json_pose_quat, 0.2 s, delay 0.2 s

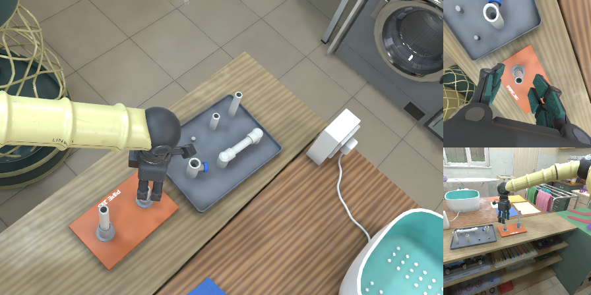R 780 -300 121, 0 0 -100, 38 -93 0, 58. Camera 922 -694 1103, -3 49 -87, 90 40 19
{"arm": {"position": [0.780, -0.300, 0.121], "rotation": [0.001, -0.981, -0.193, -0.003], "gripper": 0.058}}

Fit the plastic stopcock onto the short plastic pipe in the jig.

{"arm": {"position": [0.819, -0.232, 0.122], "rotation": [0.001, -0.968, -0.249, -0.002]}}
